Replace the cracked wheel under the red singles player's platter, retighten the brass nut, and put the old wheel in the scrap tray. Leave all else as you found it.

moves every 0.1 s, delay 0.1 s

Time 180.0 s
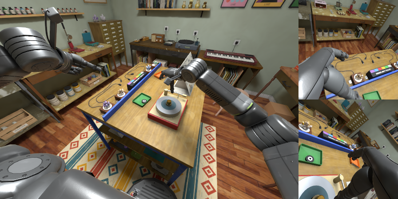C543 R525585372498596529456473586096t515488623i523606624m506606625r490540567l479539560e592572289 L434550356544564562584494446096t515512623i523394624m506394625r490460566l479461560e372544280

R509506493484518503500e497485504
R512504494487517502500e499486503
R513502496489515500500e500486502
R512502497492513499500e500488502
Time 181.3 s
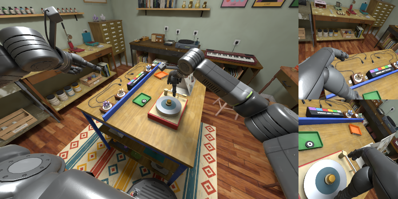C543 R531587366500600500494500600096t515489623i523603625m506605625r490540567l479539560e588564292 L434550356545565562584495445096t515511623i523397625m506395625r490460566l479461560e372544279

R501533502t500513500i501489500m500488500 L511508505502513511500t500487500i501511500m500512500
R502531502t500512500i501488500m500488500 L511509506502515512500t500488500i500512500m500512500
R502524502500500500500t500512500i500487500m500488500 L512510506502516513500t500488500i500512500m500512500
R501513503t500513500i500489500m500488500 L511510506502516513500t500488500i500505500m500512500
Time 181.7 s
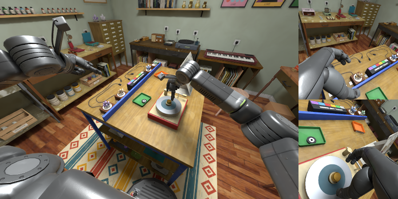C543 R531599366500600500493500600067t515505624i524585625m506589625r490540567l479539560e589571290 L436553357546569556574506433067t515495624i524415625m506411625r490460566l479461560e371542275

R501506502t500511500i500495500m500490500 L511511506502516513500t500496500i500504500m500505500
Rt500503500i500498500m500495500 L511511506502516513500t500497500m500504500
Rt500502500i500499500m500497500 L512510506503516513500t500498500
Rt500502500i500497500m500498500r500500499 L512510506503516512500t501484498i499508499m500509498r500500498l500500498
